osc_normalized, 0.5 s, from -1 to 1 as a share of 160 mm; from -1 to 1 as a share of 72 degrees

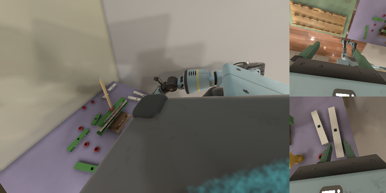R 347 -559 35, 62 -1 -79, -2 -100 0, 38. L 372 344 548, 0 0 -100, 0 -100 0, 110. Base. Head -63 45. Camera 152 -72 552, 32 -63 -71, -89 -46 0

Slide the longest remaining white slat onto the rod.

[0.001, -0.005, -0.102, 0.000, 0.000, 0.000, 0.32, 0.000, 0.000, 0.000, 0.000, 0.000, 0.000, -1.00, 0.000, 0.000, 0.000, 0.000, 0.000]
